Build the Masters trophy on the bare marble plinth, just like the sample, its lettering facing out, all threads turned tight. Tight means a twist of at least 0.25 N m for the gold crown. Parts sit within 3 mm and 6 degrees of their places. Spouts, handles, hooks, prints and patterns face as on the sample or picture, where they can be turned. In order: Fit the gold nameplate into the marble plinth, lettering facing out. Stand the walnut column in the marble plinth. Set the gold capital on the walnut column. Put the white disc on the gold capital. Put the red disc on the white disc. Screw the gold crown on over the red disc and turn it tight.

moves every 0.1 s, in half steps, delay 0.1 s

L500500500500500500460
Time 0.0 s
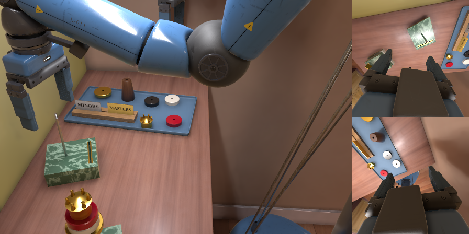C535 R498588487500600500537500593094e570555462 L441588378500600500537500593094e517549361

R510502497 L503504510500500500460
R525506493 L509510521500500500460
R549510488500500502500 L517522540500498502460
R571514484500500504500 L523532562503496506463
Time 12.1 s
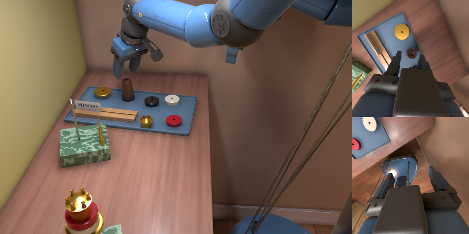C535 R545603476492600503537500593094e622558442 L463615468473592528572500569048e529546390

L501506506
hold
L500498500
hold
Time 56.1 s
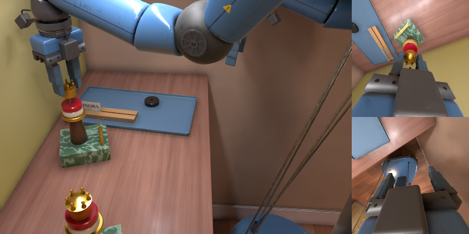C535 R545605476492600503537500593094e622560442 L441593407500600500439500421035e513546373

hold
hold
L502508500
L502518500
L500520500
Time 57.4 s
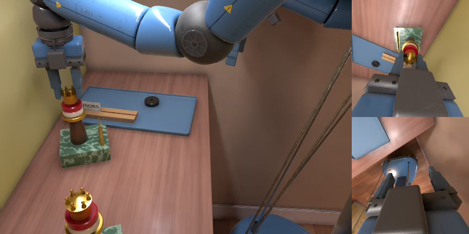C535 R546605476492600503537500593094e622560442 L441597407500600500400500499035e513546373

L500504500500612500500
L500504500500614500500
L500504500500614500500
L500504500500614500500
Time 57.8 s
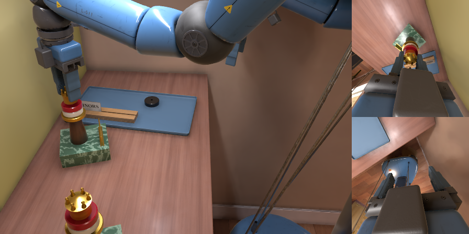C535 R546605476492600503537500593094e622560442 L441597407500600500434500575035e513546373

L500504500500614500500
L500504500500614500500
L500504500500614500500
L500504500500614500500
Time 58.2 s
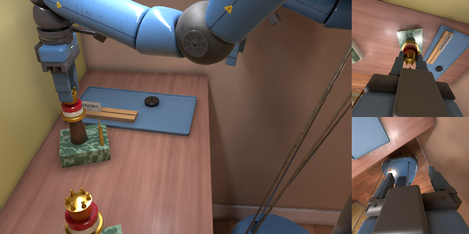C535 R546605476492600503537500593094e622560442 L441597407500600500515500599035e513546373

L500504500500614500500
L500504500500614500500
L500504500500614500500
L500504500500614500500
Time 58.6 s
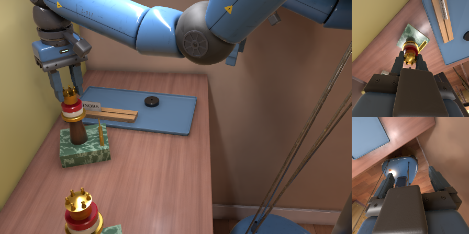C535 R546605476492600503537500593094e622560442 L441597407500600500585500553035e513546373

L500504500500614500500
L500504500500614500500
L500504500500614500500
L500504500500614500500
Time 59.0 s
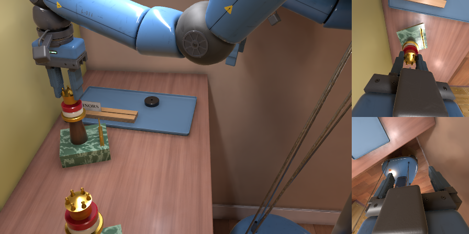C535 R546605476492600503537500593094e622560442 L441597407500600500595500469035e513546373

L500504500500610500500
L500504500500588500500
L500504500500564500500
L500504500500536500500
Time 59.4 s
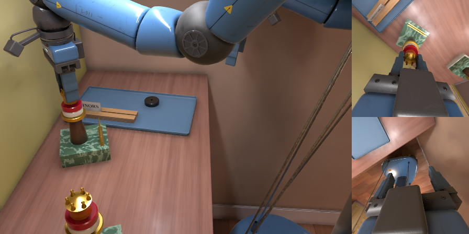C535 R546605476492600503537500593094e622560442 L441597407500600500550500414035e513546373

hold
hold
L500500500
hold
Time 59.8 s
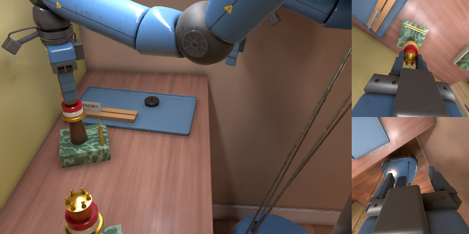C535 R546605476492600503537500593094e622560442 L441597407500600500542500409035e513546373

hold
hold
L500502500500498500511
L500502500500494500500
L500500500500476500500
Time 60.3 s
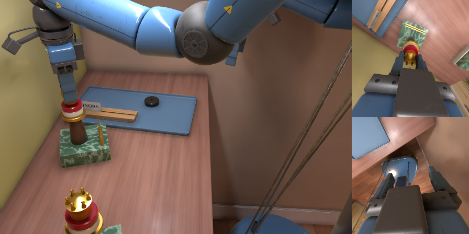C535 R545605476492600503537500593094e622560442 L441597407500600500542500409035e513546373

L500498500500452500500
L500496500500424500500
L500498500500400500500
L502498500500390500500
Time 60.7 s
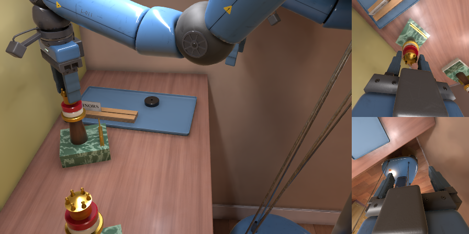C535 R545605476492600503537500593094e622560442 L441596407500600500572500430046e513546373

L502498500500388500500
L500500500500388500500
L500500500500388500500
L500500500500388500500
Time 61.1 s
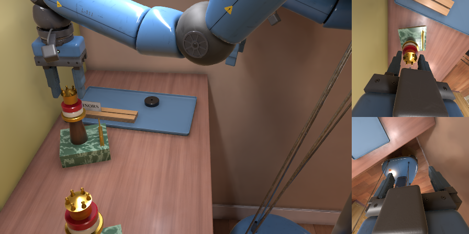C535 R545605476492600503537500593094e622560442 L441596407500600500600500508046e513546373

L500500500500388500500
L500500500500388500500
L500500500500388500500
L500500500500388500500
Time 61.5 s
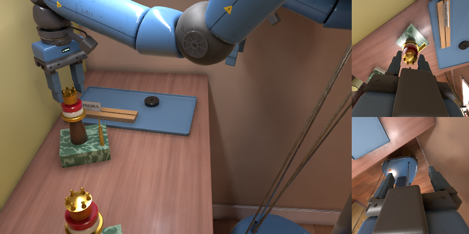C535 R545605476492600503537500593094e622560442 L441596407500600500558500581046e513546373

L500498500500388500500
L500498500500388500500
L500500500502388500500
L500500500502388500500
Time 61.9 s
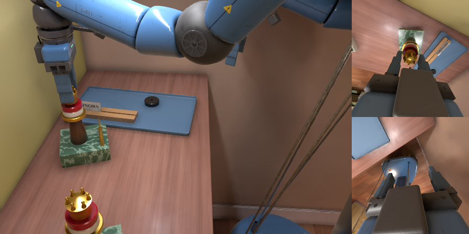C535 R545605476492600503537500593094e622560442 L441596407500600499476501597046e513546373

L500498500500388500500
L500498500500386500500
L502500500500386500500
L502500500500388500500
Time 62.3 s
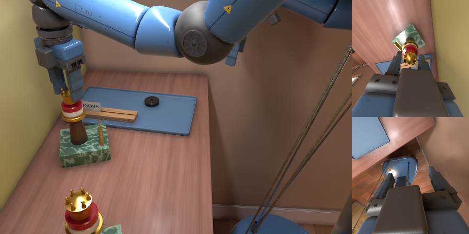C535 R545605476492600503537500593094e622560442 L441596407500600500410500544046e513546373

L500500500500388500500
L500500500500388500500
L500500500500392500500
L500500500500412500500
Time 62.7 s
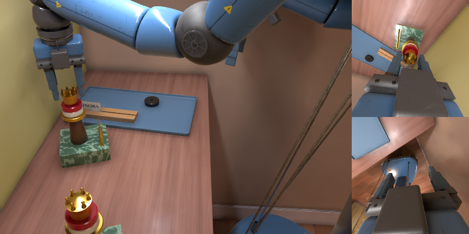C535 R545605476492600503537500593094e622560442 L441596407500600500408500460046e513546373

L500500500500438500477
L500498500500466500500
L500498500500494500500
L500500500500524500500
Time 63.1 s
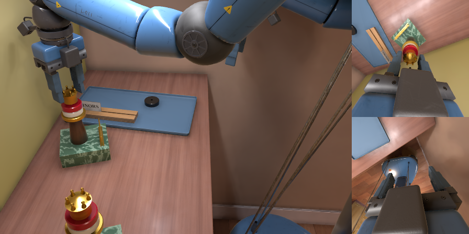C535 R545605476492600503537500593094e622560442 L441596407500600500438500421046e513546373

L500500500500550500500
L500500500500578500500
L500500500500600500500
L500500500500610500500
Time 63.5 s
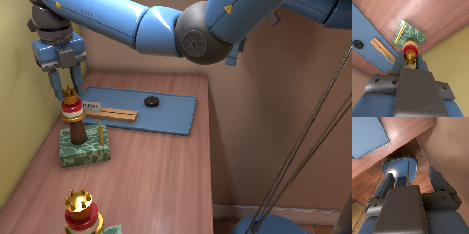C535 R545605476492600503537500593094e622560442 L441596407500600500414500449034e513546373

L500500500500612500500
L500500500500612500500
L500500500500612500500
L500500500500614500500
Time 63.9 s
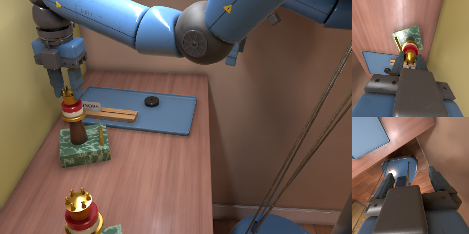C535 R545605476492600503537500593094e622560442 L441596407500600500405500531034e513546373

L500500500500614500500
L500500500500612500500
L500500500500612500500
L500500500500612500500
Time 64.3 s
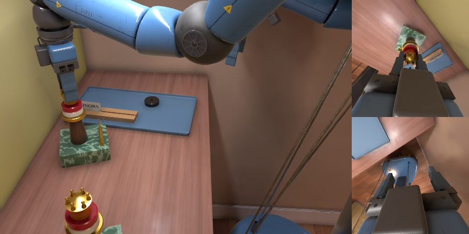C535 R545605476492600503537500593094e622560442 L441596407500600500462500593034e513546373

L500500500500612500500
L500500500500612500500
L500500500500612500500
L500500500500612500500
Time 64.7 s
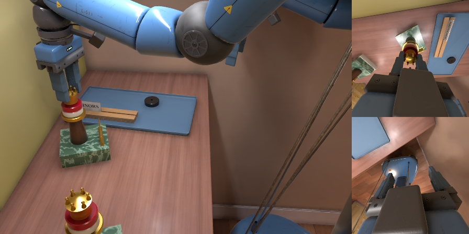C535 R545605476492600503537500593094e622560442 L441596407500600500546500589034e513546373

L500500500500614500500
L500500500500614500500
L500500500500612500500
L500500500500612500500
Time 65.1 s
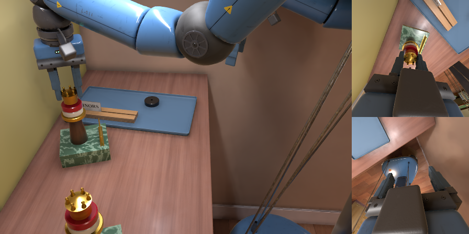C535 R545605476492600503537500593094e622560442 L441597407500600500598500522034e513546373

L500500500500612500500
L500500500500612500500
L500500500500608500512
L500500500500590500500
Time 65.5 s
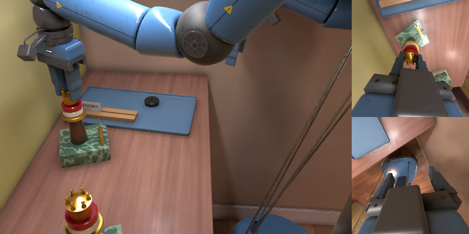C535 R545605476492600503537500593094e622560442 L441597407500600500580500440034e513546373

L500500500500564500500
L500500500500534500500
hold
hold
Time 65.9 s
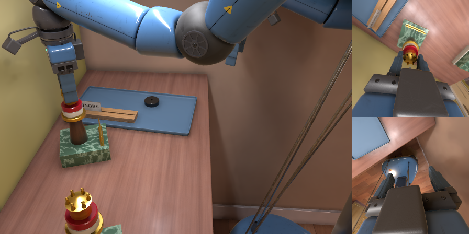C535 R545605476492600503537500593094e622560442 L441597407500600500541500409046e513546373

hold
hold
L502500500500476500500
L502500500500448500500
L500498500500420500500
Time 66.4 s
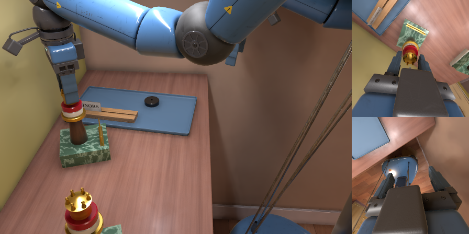C535 R545605476492600503537500593094e622560442 L441597407500600500553500415046e513546373

L500498500500398500500
L500500500500390500500
L500500500500388500500
L500500500500388500500
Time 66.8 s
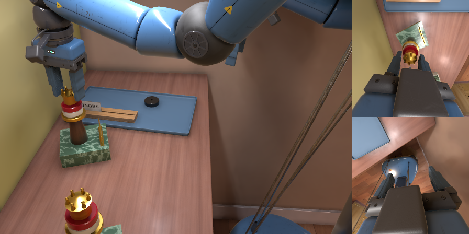C535 R545605476492600503537500593094e622560442 L441597407500600500597500476046e513546373

L500500500500388500500
L500500500500388500500
L500498500500388500500
L500498500500388500500
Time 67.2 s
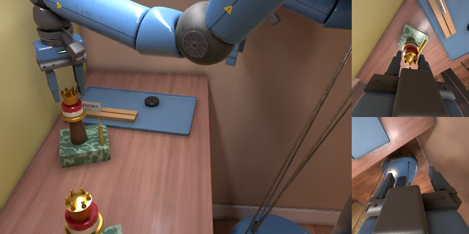C535 R545605476492600503537500593094e622560442 L441597407500600500581500558046e513546373

L500500500500388500500
L502500500500388500500
L500498500502388500500
L500500500502388500500
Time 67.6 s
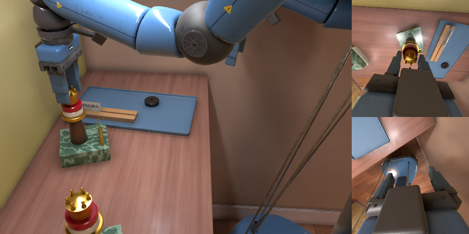C535 R545605476492600503537500593094e622560442 L441597407500600500508500600046e513546373

L500500500500388500500
L500500500500388500500
L500498500500388500500
L502498500500388500500
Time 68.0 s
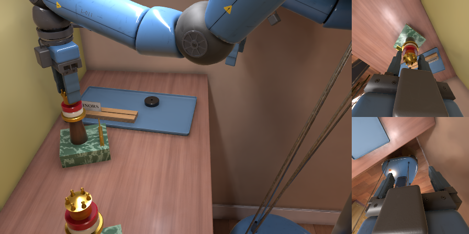C535 R545605476492600503537500593094e622560442 L441597407500600500429500571046e513546373

L500500500500386500500
L500500500500386500500
L500498500500388500500
L500500500500388500500
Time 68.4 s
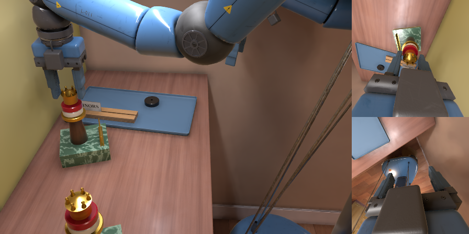C535 R545605476492600503537500593094e622560442 L441597407500600500400500491046e513546373

L500500500500392500500
L500498500500412500500
L500498500500438500476
L500500500500468500500
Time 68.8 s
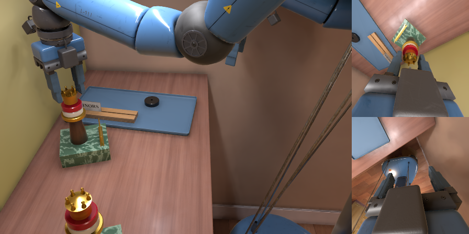C535 R545605476492600503537500593094e622560442 L441597407500600500432500427046e513546373

L500500500500494500500
L500500500500522500500
L502500500500548500500
L502500500500578500500
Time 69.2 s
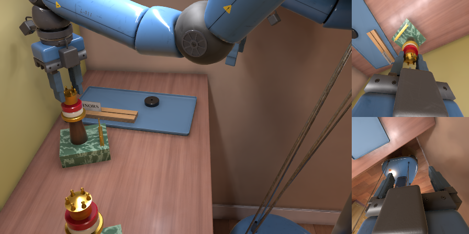C535 R545605476492600503537500593094e622560442 L441597407500600500429500430035e513546373

L502500500500602500500
L500500500500610500500
L500500500500612500500
L500500500500612500500
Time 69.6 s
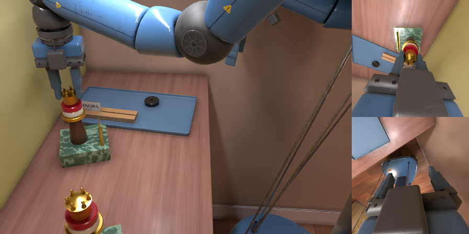C535 R545605476492600503537500593094e622560442 L441597407500600500400500499034e513546373

L500500500500614500500
L500500500500614500500
L500500500500612500500
L500500500500612500500
